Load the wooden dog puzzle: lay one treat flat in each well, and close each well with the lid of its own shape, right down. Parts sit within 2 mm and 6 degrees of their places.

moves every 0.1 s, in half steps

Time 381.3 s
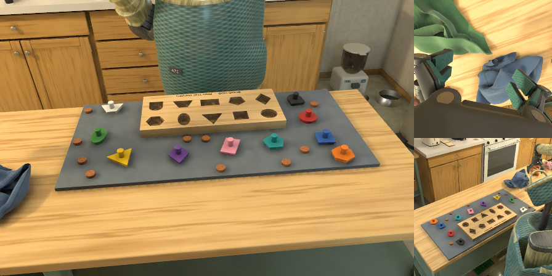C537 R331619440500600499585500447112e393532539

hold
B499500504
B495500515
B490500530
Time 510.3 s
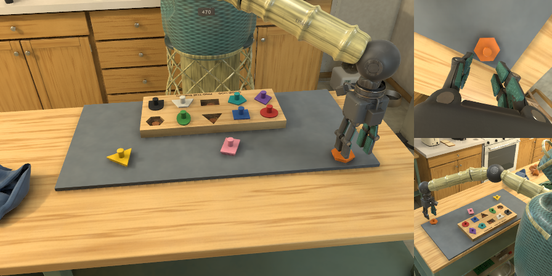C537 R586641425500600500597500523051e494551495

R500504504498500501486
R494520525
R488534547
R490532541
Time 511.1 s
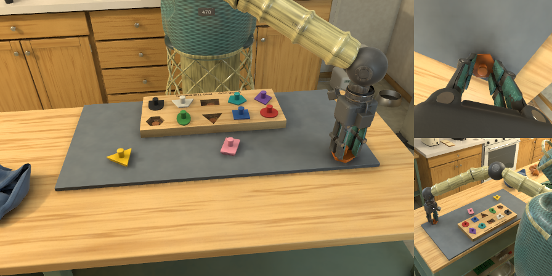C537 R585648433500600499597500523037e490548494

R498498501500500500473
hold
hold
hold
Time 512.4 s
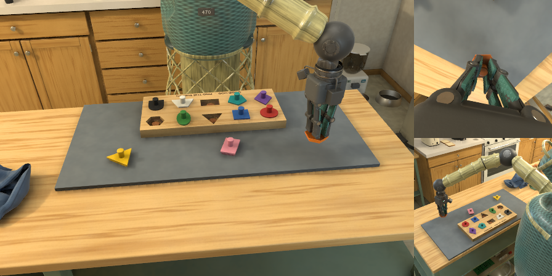C537 R563635439500600499595500532014e467529493

R393470532503486501500e397444508
R391476533501486502500e397452511
R390480534501486502500e396458513
R390482534503488501500e398464517
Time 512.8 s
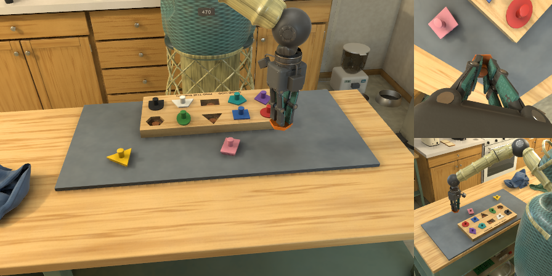C537 R540629446501600499591500541014e444518495

R389484532501486502500e397466522
R390488534501486502500e398472524
R390488534501486502500e398476528
R388492535503488501500e397480531
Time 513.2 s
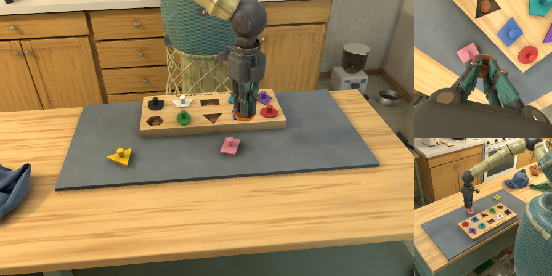C537 R517626453501600499587500550014e422511501

R388494535503488501500e399484535
R390496534501486502500e401490536
R390500534501486502500e404494539
R389504532501486502500e402498543
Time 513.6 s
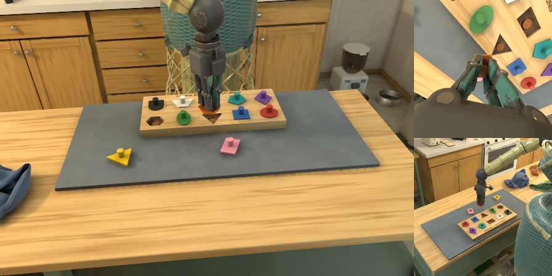C537 R493625461501600499581500558014e400508509

R389508532501486502500e401504545
R389514532501488502500e404508546
R391520533501488502500e409512547
R397532531501488502500e416520543
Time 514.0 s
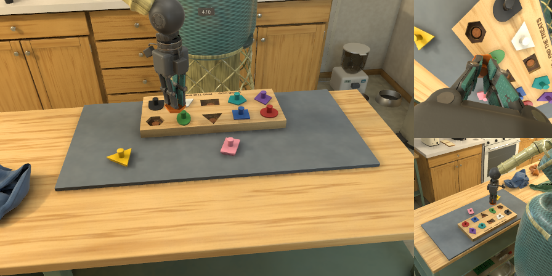C537 R469628468501600499575500566014e379510519

R407544528501488502500e427528537
R437548519501490502500
R469542511500494500500
R492524502
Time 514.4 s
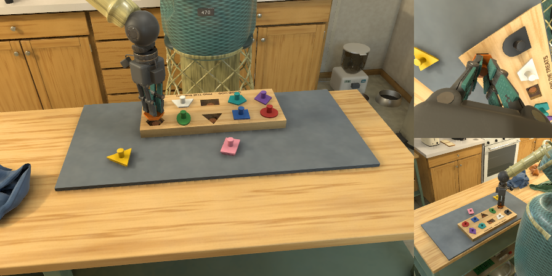C537 R455638472501600500570500571014e368515524

hold
hold
R500500500
hold
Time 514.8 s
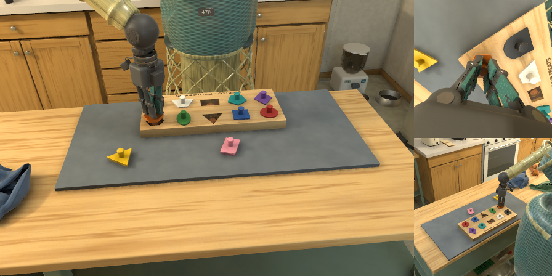C537 R455639472501600500570500571014e368515524

R503502498
R507504496
R505508497
R502510499
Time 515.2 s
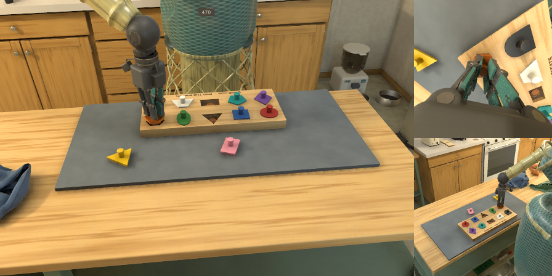C537 R456640472500600500570500571014e369516523

R500510500
R501508502
R501508502
R500510500
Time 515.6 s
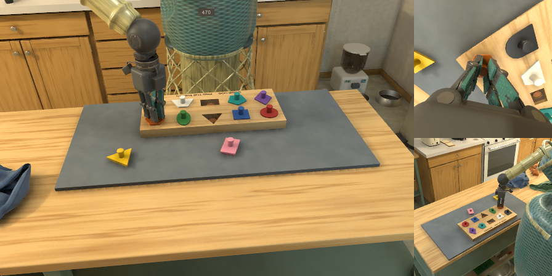C537 R456642472500600500571500571014e370517522

R500510500
R502508499e501506495
Re500508496
R500500500
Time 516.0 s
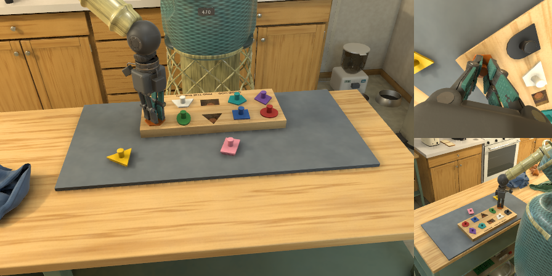C537 R456643472500600500570500571014e370517521

hold
hold
hold
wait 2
R503500501500500500522
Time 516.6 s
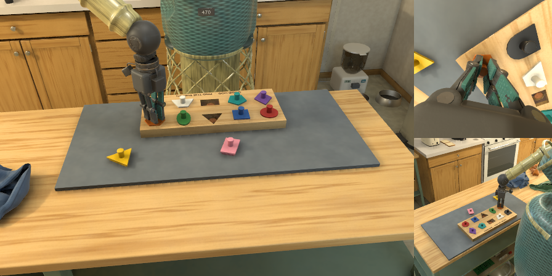C537 R455643472500600500570500571014e369517521

hold
hold
hold
hold
hold
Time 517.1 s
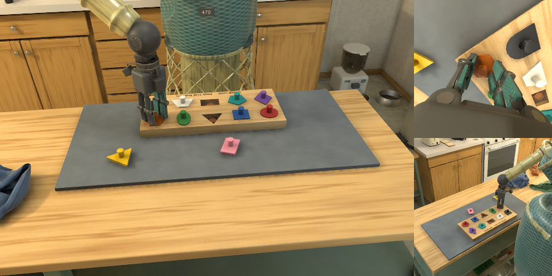C537 R456643472500600500570500571036e370517521

R499476498
R499448494501498502500
R493420481
R487412463500498500514e487476529
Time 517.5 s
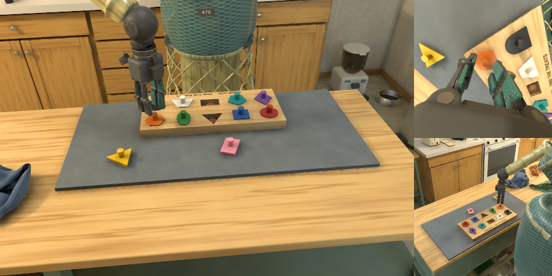C537 R455630469500600500570500572036e369513525

R479436433500498500500e490496511
R468474407e502516487
R467514398500498500500e511534468
R468542400500498500500e515544458
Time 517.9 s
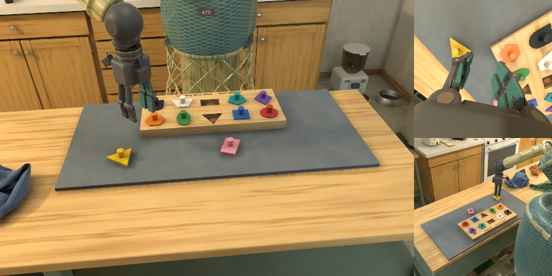C537 R448627450500600500569500573050e368515524

R468558407500498500500e519550454
R469564414498498501500e520552455
R478558432498498501500e518546464
R486544453e512534474
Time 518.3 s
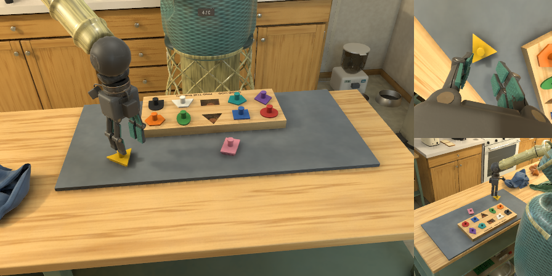C537 R443638434500600501568499574050e372526515

R493522476
hold
hold
R500500500
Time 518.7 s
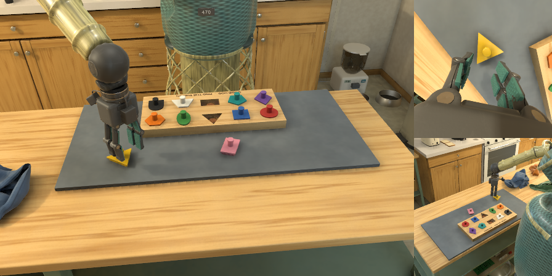C537 R442641431500600500568500574050e373528513

hold
R490510511500500500486
R473528528
R466534529
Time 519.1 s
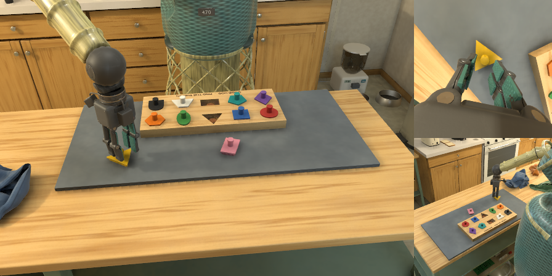C537 R438645435500600500568500574036e371528514

R478528518
R494518506
R501508502
hold
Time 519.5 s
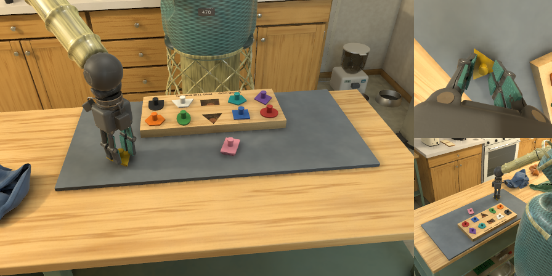C537 R436648436500600500568500574036e369530515

R501498502500500500474
hold
hold
hold
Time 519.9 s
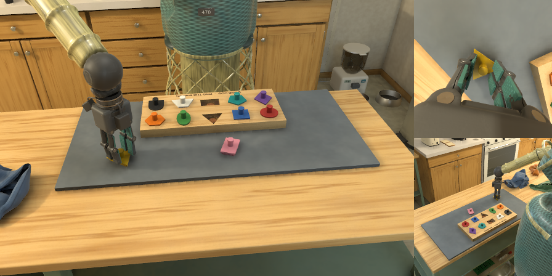C537 R436648436500600500568500574036e369530515

hold
hold
hold
hold
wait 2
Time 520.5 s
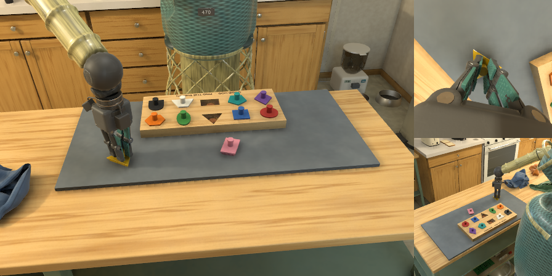C537 R436648436500600500568500574014e369530515

R509482507e498496504
R523464514498502501500e501482509
R548450530498510501500
R573444547500516500500
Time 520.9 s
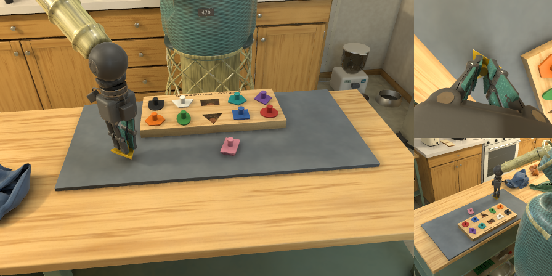C537 R441642439500600499570500571014e370525516

R587448555503518501500e535450500
R592456557503518501500e540454497
R592464557502518499500e546456496
R593468558500518500500e550458493
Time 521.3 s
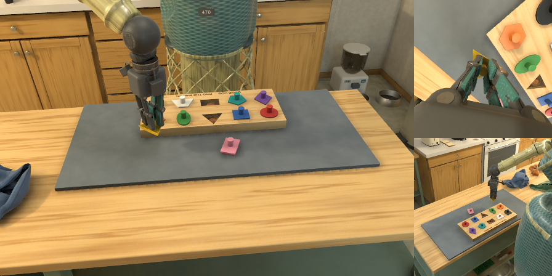C537 R460632451500600500579500561014e379515516

R597474561500518500500
R597482561502518499500
R597490561502518499500e566468486
R594500560502518499500e570474484
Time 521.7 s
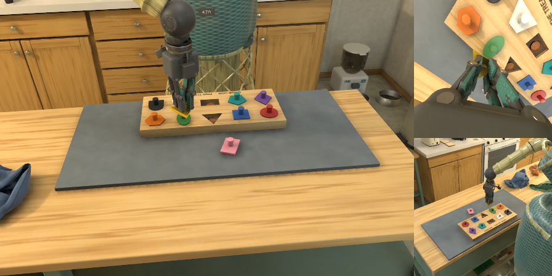C537 R481628464499600500587501550014e393506514

R591522558499518498500e578482479
R582542551499518498500e581494472
R555550533502514499500e561506473
R525546515502508499500e533514478
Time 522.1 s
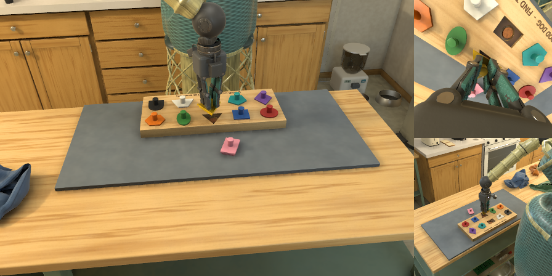C537 R498635475499600500592501539014e409504509

R505528504
hold
hold
hold
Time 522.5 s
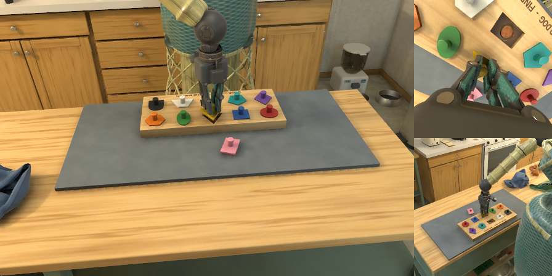C537 R498639475500600500593500537014e411505507

hold
R501502497500502500500
R502504496
R502508496
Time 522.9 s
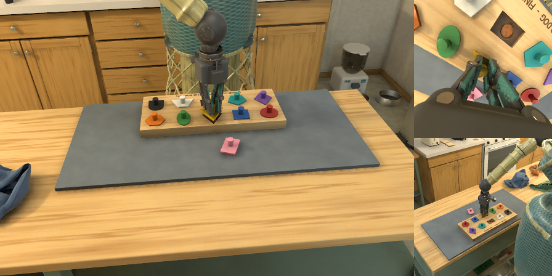C537 R498639475500600500593500537014e411506507

R502510499
R502510499
R501508502
R501508502
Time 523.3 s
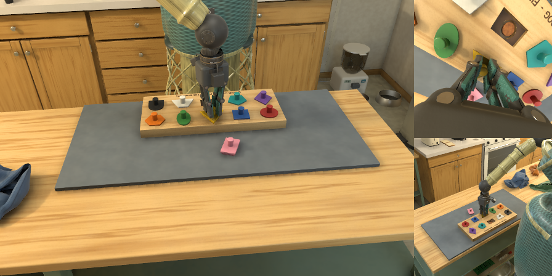C537 R499641475500600500593500536014e412506506

R500510500
R500510500
R500508500
R500506500
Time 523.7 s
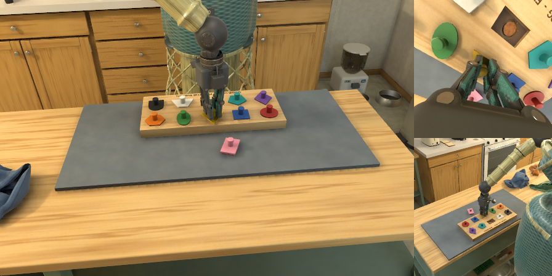C537 R498643474500600500593500537014e413507505

hold
R500500500
hold
hold
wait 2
